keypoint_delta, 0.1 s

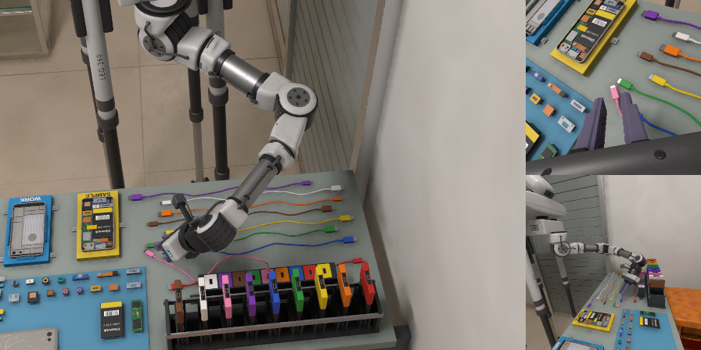R -189 1545 1078, -57 72 38, 62 8 78, 19. Base. Camera 1624, 2 77 64, 100 -3 0

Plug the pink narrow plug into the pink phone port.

R493526501495495502490490506 B500500500
